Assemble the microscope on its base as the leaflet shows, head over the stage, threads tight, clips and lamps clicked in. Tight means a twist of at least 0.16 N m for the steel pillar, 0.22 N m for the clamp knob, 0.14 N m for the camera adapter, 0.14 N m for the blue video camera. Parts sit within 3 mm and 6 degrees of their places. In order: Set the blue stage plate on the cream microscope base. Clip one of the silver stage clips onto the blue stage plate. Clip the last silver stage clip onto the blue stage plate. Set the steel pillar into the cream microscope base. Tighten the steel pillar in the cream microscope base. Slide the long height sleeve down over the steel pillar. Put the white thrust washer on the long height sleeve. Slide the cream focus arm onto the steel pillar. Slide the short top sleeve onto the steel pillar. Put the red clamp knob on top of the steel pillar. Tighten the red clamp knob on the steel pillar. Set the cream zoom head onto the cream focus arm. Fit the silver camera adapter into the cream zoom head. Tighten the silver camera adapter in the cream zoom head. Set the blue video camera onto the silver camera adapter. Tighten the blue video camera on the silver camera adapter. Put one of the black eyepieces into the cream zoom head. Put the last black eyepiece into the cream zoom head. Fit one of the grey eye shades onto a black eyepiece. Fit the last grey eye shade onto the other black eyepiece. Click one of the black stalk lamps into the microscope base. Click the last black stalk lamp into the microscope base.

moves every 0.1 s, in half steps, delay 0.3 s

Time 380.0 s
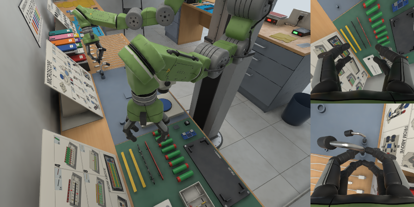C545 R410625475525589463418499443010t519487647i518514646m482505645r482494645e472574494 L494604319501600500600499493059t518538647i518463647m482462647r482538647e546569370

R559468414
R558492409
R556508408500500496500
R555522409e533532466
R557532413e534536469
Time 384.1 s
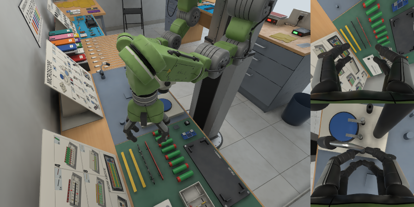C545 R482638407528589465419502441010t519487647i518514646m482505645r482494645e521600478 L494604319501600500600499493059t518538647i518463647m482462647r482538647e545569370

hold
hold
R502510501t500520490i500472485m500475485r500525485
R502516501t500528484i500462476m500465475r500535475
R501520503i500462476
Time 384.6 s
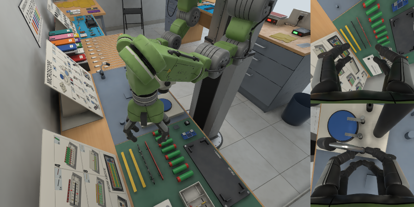C545 R482640407528589464419502441010t519487647i518514646m482505645r482494645e521600478 L494604319501600500600499493059t518538647i518463647m482462647r482538647e545569370

R501522503500500500500t499528484m500465474
R502520504
hold
hold
R501506503
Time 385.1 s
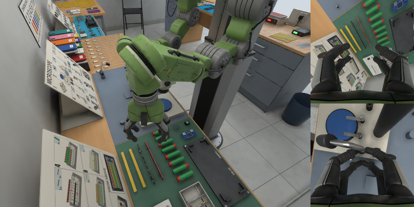C545 R482642406529589464419502441009t519488646i518513645m482504645r482495645e521601479 L494604319501600500600499493059t518538647i518463647m482462647r482538647e545569370

R501500503
R501496503
R501492503
hold
hold
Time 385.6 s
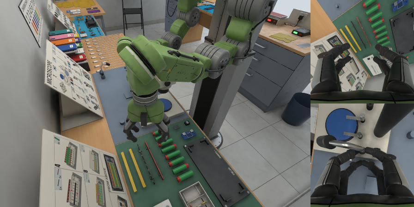C545 R482642406529589464419502441009t519488646i518513645m482504645r482495645e521601479 L494604319501600500600499493059t518538647i518463647m482462647r482538647e545569369

Rt500521489i500470483m500472482r500528482
Rt500508497i500489496m500490495r500510495
Rt500499500i500501500m500501500r500499500
Rt500499500r500499500
Rt500499500i500501500m500501500r500499500
Rt500499499i500502499m500501499r500499499
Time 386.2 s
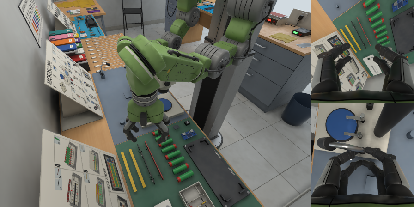C545 R482642406528589465419502441011t518487647i518514646m482505645r482494645e522601479 L494604319501600500600499493059t518538647i518463647m482462647r482538647e546569370

Rt500495499i500505500m500507500r500493500
Rt500491499i500509500m500514500r500487500
Rt500494500i500507501m500513501r500488501
Ri500503501
R501496503i500499501m500504501
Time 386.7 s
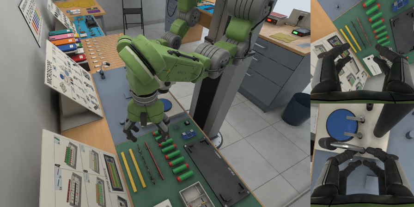C545 R482641407528589464419502441020t518482646i518518646m482510645r482489645e521601479 L494604319501600500600499493059t518538647i518463647m482462647r482538647e545569370

R496480510
R488462519501496503500i500500499m500502501r500498501e494480498
R481448523499484509500i500501499m500502500
R470444529501466517500i500501500r500498500
R452452538503438528500
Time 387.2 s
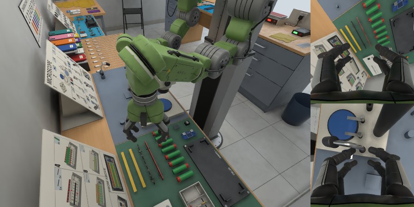C545 R481639408528589464419502441029t518478646i518522647m482521647r482479646e521601479 L494604319501600500600499493059t518538647i518463647m482462647r482538647e545569370

R435458544505414536500
R422468548508402536500t500499500
R419476550513400532500
R418484552513398527500
R414490554517396522500
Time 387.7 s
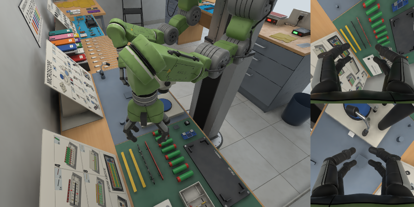C545 R469626417522595479460489409030t518478646i518523647m482523647r482477646e516589476 L494604319501600500600499493059t518538647i518463647m482462647r482538647e545569370

R412496553518396516500
R412500553521396511500e456470477
R414506554525396506500
R416510554528396501500
R419516553529398495500e461492480
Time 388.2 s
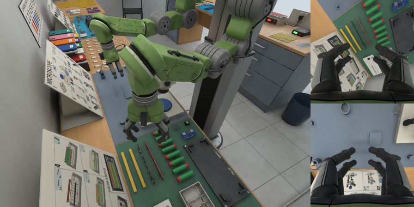C545 R446624431510599507551501414030t518477646i518523647m482523647r482477646e505573470 L494604319501600500600499493059t518538647i518463647m482462647r482538647e546569370

R424524554531400491500e463508484
R435534551533404485500
R448540545531414484500
R469540535521444489500
R488532523512474496500
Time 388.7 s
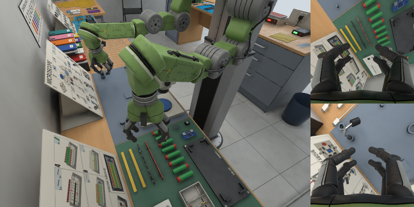C545 R424629446495594534599508490030t518477646i518523647m482523647r482477646e494570465 L494604319501600500600499493059t518538647i518463647m482462647r482538647e546570370

R497520512504490500500
R501508506
R501502503
hold
hold
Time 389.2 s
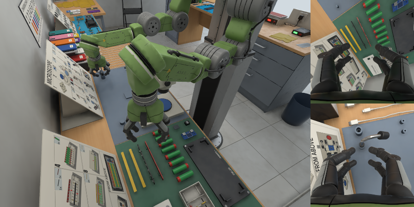C545 R418637453489589544597499526030t518477646i518523647m482523647r482477646e491572464 L494604319501600500600499493059t518538647i518463647m482462647r482538647e546569370

hold
R502512508
R499526516500498500500
R497534519
R495534518
R497530517
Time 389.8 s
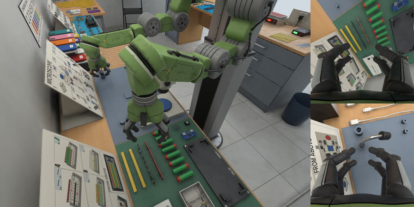C545 R418639454488589544597500526030t518477646i518523647m482523647r482477646e491573465 L494604319501600500600499493059t518538647i518463647m482462647r482538647e546569370

R499524513
hold
R502502504
hold
Rt500502500i500497500m500497500r500502500
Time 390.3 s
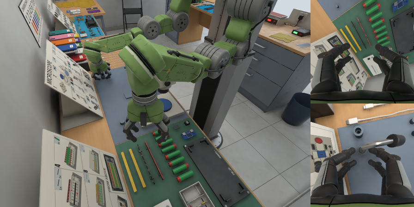C545 R416647458488589544596499527030t518477646i518523647m482523647r482477646e491577466 L494604319501600500600499493059t518538647i518463647m482462647r482538647e546569370

Rt500504500i500495500m500495500r500505500
Ri500495500
Rt500504500i500495500m500495500r500505500
Rt500504500i500495500m500495500r500505500
Rt500504500i500495500m500495500r500505500
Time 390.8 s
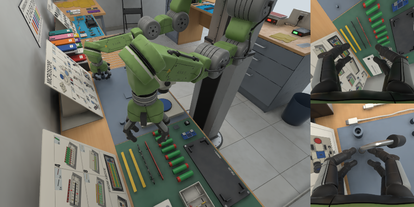C545 R416647458488589544596500527024t518479646i518520647m482520647r482480646e491577467 L494604319501600500600499493059t518538647i518463647m482462647r482538647e546569370

Rt500504500i500495500m500495500r500505500
Rt500504500i500494500m500495500r500505500
Rt500499500i500499499m500495500r500505500
Ri500500499m500495500r500505500
Rm500495500r500505500
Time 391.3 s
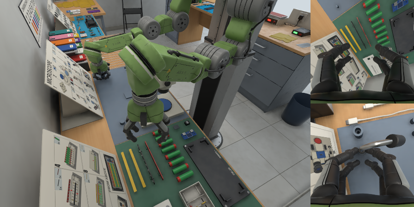C545 R416647458488589544596500527013t518485646i518514647m482513647r482487647e491577467 L494604319501600500600499493059t518538647i518463647m482462647r482538647e546569370

Rm500495500r500505500
Rt500502500i500496499m500497499r500503499
Rt500507498i500489496m500491495r500509495
Rt500511496i500483493m500485492r500515492
Rt500512495i500482492m500484491r500516491
Rt500512495i500482492m500483492r500517492
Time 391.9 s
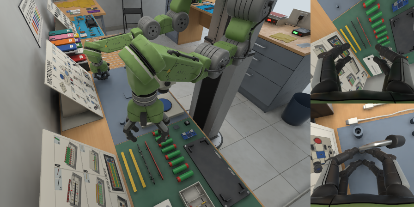C545 R416647458488589544596500527013t518484646i518514647m482506647r482493647e491577467 L494604319501600500600499493059t518538647i518463647m482462647r482538647e546569370

Rr500516492
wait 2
R502484501
R502470501
R502464501
R502466501
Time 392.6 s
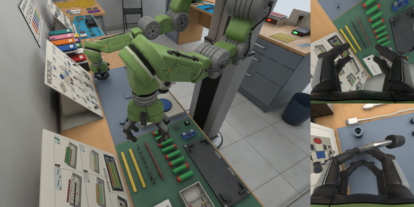C545 R416647458488589544596500527010t518486646i518512646m482505646r482494646e491577467 L494604319501600500600499493059t518538647i518463647m482462647r482538647e546569370

R502474501
R501482503
hold
hold
hold
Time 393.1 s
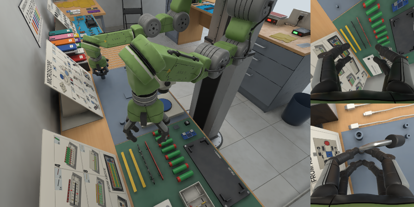C545 R416639458488589544596500527010t518486646i518512646m482505646r482494646e492574467 L494604319501600500600499493059t518538647i518463647m482462647r482538647e546569370

R502496501 L502494501
R502486501e499502497 L502486501e497484501
R502472501e501494498 L502474501e497474501
R502468501e499482497 L502466504e497470501
R502470501e498474499 L502468504e497472498
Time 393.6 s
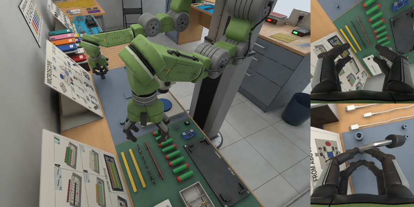C545 R416638458488589544596500527010t518486646i518512646m482505646r482494646e492574467 L494604319501600500600499493059t518538647i518463647m482462647r482538647e546569370

R503472502e498474499 L502472501e497474498
R502474501e498474499 L502474501e497476498
R502476501e497474498 L502474501e498476499
R502474501e498474499 L502474501e498476499
R502472501e498474499 L502472501e498476499
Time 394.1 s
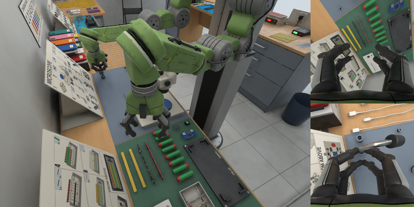C545 R416631458488589544596500527010t518486646i518512646m482505646r482494646e492569467 L494597319501600500600499493059t518538647i518463647m482462647r482538647e546562370

R502476501e498476499 L503474502e498478499
R502478501e498476499 L502476504e498478499
R503476502e498476499 L501476503e497476498
R501470503e498474499 L502472501e497474498
R501472503e498474499 L502474501e497476498
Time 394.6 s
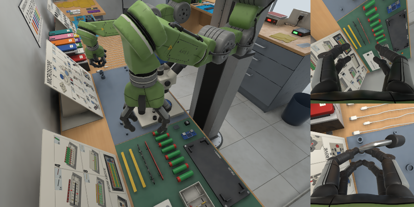C545 R416624457488589544596500527010t518486646i518512646m482505646r482494646e492563467 L494590319501600500600499493059t518538647i518463647m482462647r482538647e546555370

R502476501e498476499 L502476501e498478499
R503476502e499476497 L501474503e498476499
R502476501e498476499 L503474502e498476499
R502472501e498474499 L503472502e498476499
R502476501e498476499 L503476502e497478498
